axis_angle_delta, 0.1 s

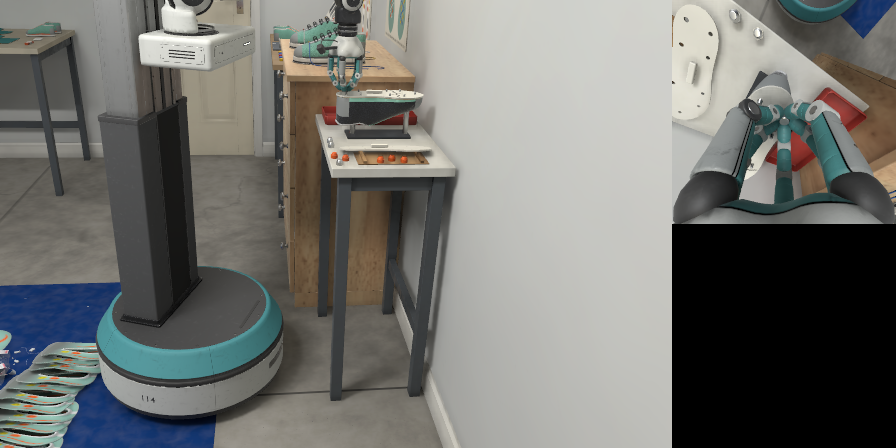R 442 257 971, 0 0 -100, 2 100 0, 12, tips 0 -14 146, 13 -4 146, 8 11 146, -8 12 146, -13 -5 146. Camera 830 -1531 1379, -20 88 -43, 97 23 3

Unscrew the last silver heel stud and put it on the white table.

position: -0.1 0.0 -0.2; rotation: 0.00 0.00 1.00 26.3; gripper: 0.0; thumb: 0.0 0.4 -0.2; index: -0.7 0.2 -0.3; middle: -0.4 -0.5 -0.3; ring: 0.4 -0.6 -0.4; little: 0.6 0.4 -0.3
